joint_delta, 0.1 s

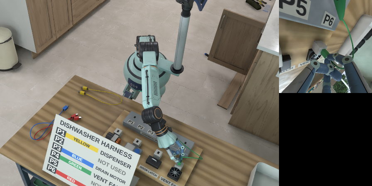R joints -29 42 62 44 43 -76, 577 477 88, 16 71 -69, 17 67 73, 20, tips 0 28 101, 7 11 144, -7 11 144. Torso joints 152. Base. Camera 1393 563 1333, -64 -25 -72, -45 89 9

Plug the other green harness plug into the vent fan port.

R497513488485503515486t500500500i491489494m508490494 B500500500
